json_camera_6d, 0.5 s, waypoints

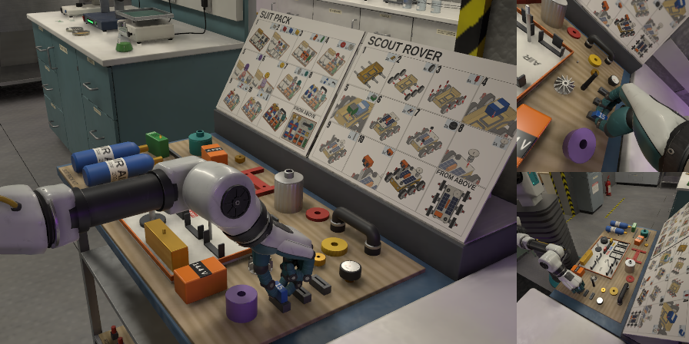R 32 176 844, 0 91 42, 84 -23 49, 7, tips 15 36 124, 23 58 125, 6 58 125, -10 40 64, -21 39 58. Base. Camera 535, 0 -91 -42
{"arm": {"position": [0.032, 0.176, 0.844], "rotation": [-0.537, -0.350, 0.768, 0.844, -0.226, 0.487], "gripper": 0.007, "thumb": [0.015, 0.036, 0.124], "index": [0.023, 0.058, 0.125], "middle": [0.006, 0.058, 0.125], "ring": [-0.010, 0.040, 0.064], "little": [-0.021, 0.039, 0.058]}, "base": [0.000, 0.000, 0.000]}

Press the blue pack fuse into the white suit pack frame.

{"arm": {"position": [0.032, 0.150, 0.833], "rotation": [-0.536, -0.350, 0.768, 0.844, -0.226, 0.487], "gripper": 0.000, "thumb": [0.018, 0.062, 0.113], "index": [0.022, 0.045, 0.120], "middle": [0.006, 0.044, 0.119], "ring": [-0.009, 0.040, 0.058], "little": [-0.020, 0.039, 0.054]}, "base": [0.000, 0.000, 0.000]}
